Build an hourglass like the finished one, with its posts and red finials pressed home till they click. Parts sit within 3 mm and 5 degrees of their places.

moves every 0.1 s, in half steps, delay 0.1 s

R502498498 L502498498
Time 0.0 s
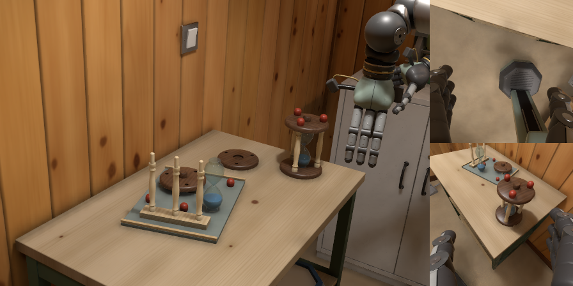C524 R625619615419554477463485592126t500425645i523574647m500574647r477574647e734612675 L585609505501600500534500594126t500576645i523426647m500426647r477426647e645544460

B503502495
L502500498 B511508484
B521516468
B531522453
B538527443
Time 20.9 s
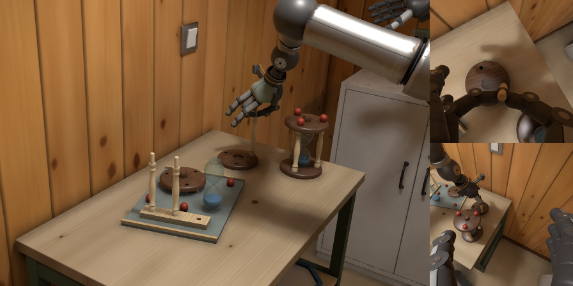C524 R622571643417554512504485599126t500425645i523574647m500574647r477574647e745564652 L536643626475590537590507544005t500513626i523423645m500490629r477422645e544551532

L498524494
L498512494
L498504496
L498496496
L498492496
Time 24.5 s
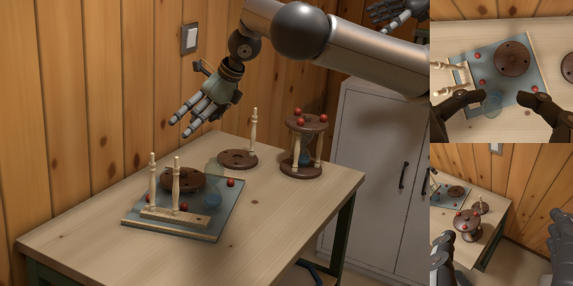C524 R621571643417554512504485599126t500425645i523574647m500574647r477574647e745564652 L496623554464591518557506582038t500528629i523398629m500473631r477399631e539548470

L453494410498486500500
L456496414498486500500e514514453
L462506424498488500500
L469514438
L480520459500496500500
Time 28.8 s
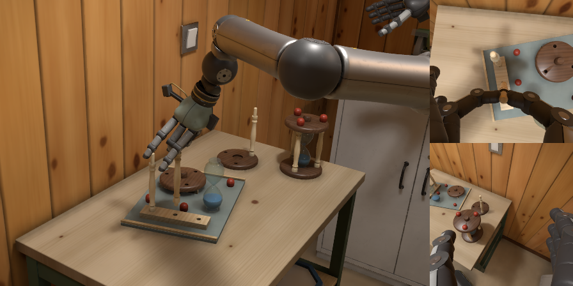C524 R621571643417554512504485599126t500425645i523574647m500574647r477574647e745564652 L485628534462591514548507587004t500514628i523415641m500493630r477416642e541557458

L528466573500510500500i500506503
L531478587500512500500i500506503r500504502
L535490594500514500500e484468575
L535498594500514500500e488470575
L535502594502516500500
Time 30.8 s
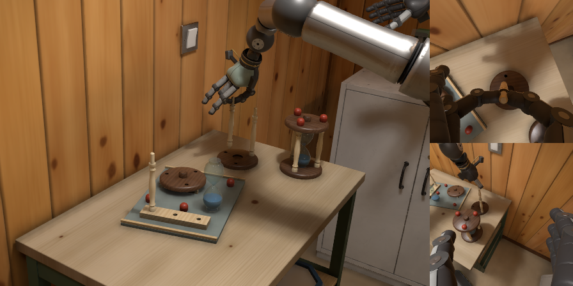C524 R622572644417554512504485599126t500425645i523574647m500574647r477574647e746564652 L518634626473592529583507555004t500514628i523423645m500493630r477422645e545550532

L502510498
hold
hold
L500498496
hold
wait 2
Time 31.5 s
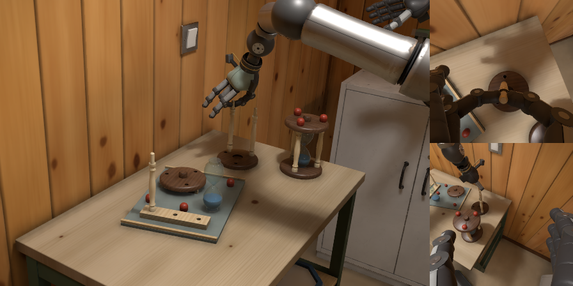C524 R621571643417554512504485599126t500425645i523574647m500574647r477574647e746564652 L518635626473592530583507555004t500514628i523423645m500493630r477422645e545551532

L500498496
L498500494
hold
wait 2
L496498508
L493500516
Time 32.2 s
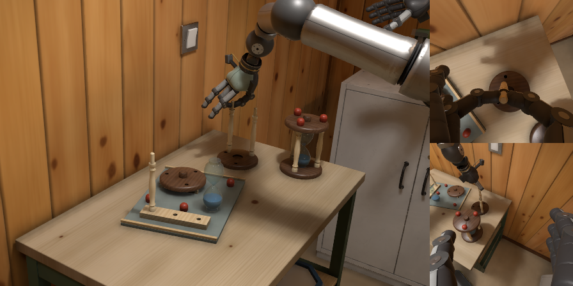C524 R621571643417554512504485599126t500425645i523574647m500574647r477574647e746564652 L517635626473592530583507555004t500514628i523423645m500493630r477422645e545551533

L493504518
L493506514
L494506508
L496504502
L500506498
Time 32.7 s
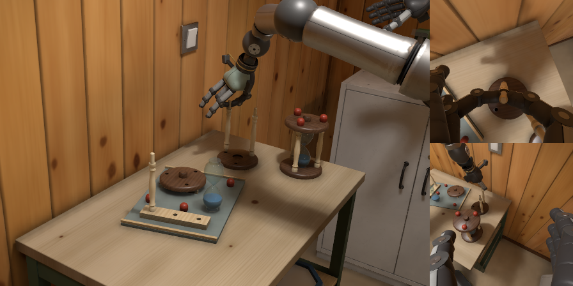C524 R621572644417554512504485599126t500425645i523574647m500574647r477574647e746564652 L516637630473592530583507555004t500514628i523423645m500493630r477422645e547553537

L502508496
L502510496
L500510496
L500506496
hold
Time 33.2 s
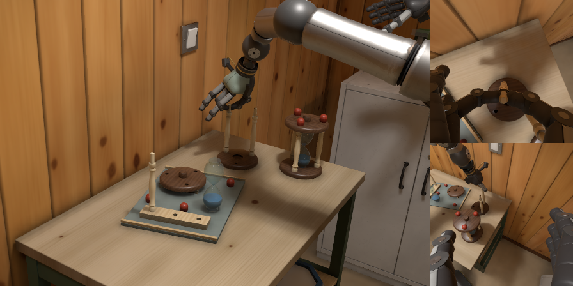C524 R621571643417554512504485599126t500425645i523574647m500574647r477574647e746564652 L516640630473592530583507555004t500514629i523423645m500493630r477422645e546554538

hold
L500508496
L500516496
L502522498
L502532496
L502542496
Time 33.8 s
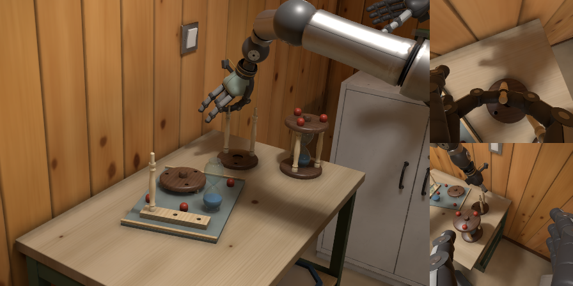C524 R622571643417554512504485599126t500425645i523574647m500574647r477574647e746564652 L516641630472591531583507556004t500514628i523423645m500492629r477422645e546555538

L502550494
L502544494
hold
Lt500485492r500501500
hold
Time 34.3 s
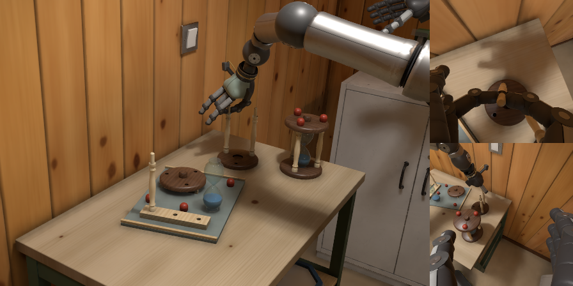C524 R622571643417554512504485599126t500425645i523574647m500574647r477574647e745564652 L516643631472591531583506556005t500513625i523423645m500490629r477423645e546557538

L500538492
L500526492
L500512494
L502504494
L502496494
L502492494
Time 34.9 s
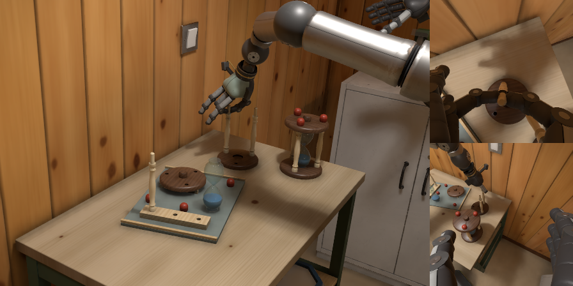C524 R621572644417554512504485599126t500425645i523574647m500574647r477574647e745564652 L516642630473592530583506555004t500513627i523423645m500492630r477423645e546556538

L502490496t500483490m500528478
hold
hold
hold
hold
L500506496t500491494m500516489
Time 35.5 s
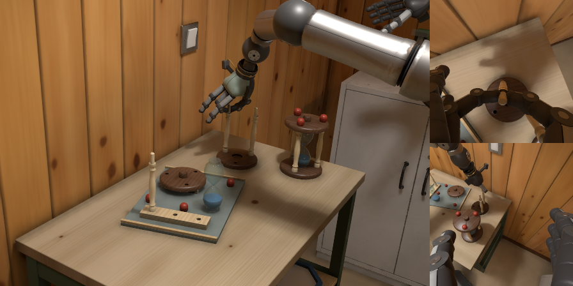C524 R621571643417554512504485599126t500425645i523574647m500574647r477574647e746564652 L516641630473592530583507555004t500513628i523423645m500492631r477423645e546555538

L500512496t500501500m500501500
L502508496m500500501
L502498496t500501500m500499500
L502480498t500501500
L500458496t500501500m500499500
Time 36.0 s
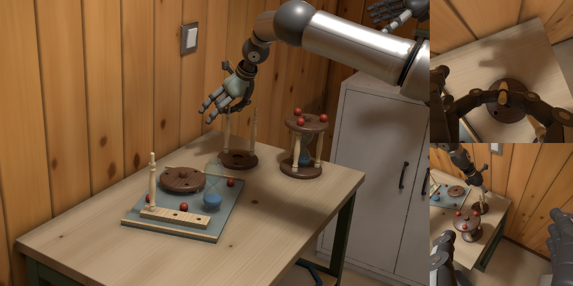C524 R621571643417554512504485599126t500425645i523574647m500574647r477574647e746564652 L516641630473592530583507555007t500515628i523423645m500490632r477423645e546555538

L495436486500496500500t500505500i500498499m500496499r500498499
L491430472500492500500t500509501i500487493m500489499r500487493
L477444447500490500500t500512502i500486492m500488499r500486492
L464464422500488500500t500512502i500486492m500487500r500486492
L455482408500484500500t500509500i500487491m500491500r500488492
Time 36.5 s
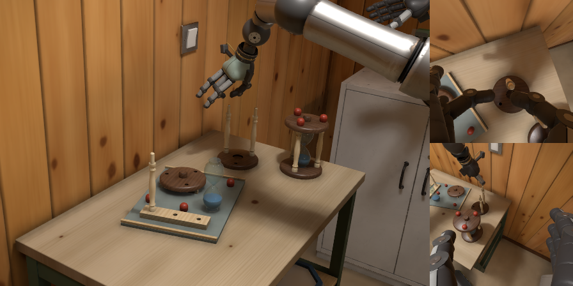C524 R622571644417554512504485599126t500425645i523574647m500574647r477574647e746564652 L512627622471591528579507560026t500524629i523412640m500480631r477412640e544546528

L455492404500482500500t500504499i500489492r500490493
L455494402500482500500t500501499i500491493r500491493
L455494398500480500500
L457494400500480500500e486496433
L455492400498480500500
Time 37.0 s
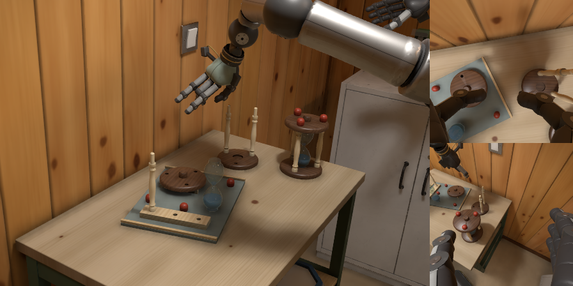C524 R621571643417554512504485599126t500425645i523574647m500574647r477574647e746564652 L499624596466591523568507573038t500529628i523398629m500473631r477399630e537545506

L455492402498478500500r500499499
L455494402500478500500
L455494400500480500500
L455494400500480500500
L455494400500480500500
